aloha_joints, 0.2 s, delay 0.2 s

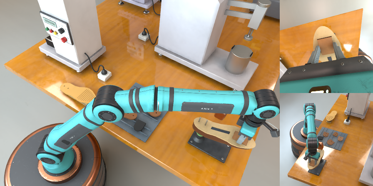R joints -8 34 53 -1 93 -152, 971 130 178, 1 -1 -100, -33 -94 0, 43. Base. Camera 662 -421 1001, -15 63 -76, 97 25 1
[-0.144, 0.588, 0.921, -0.009, 1.615, -2.659, 0.39, 0.000, 0.000, 0.000]

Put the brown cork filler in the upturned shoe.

[-0.143, 0.590, 0.918, -0.010, 1.617, -2.660, 0.51, 0.000, 0.000, 0.000]
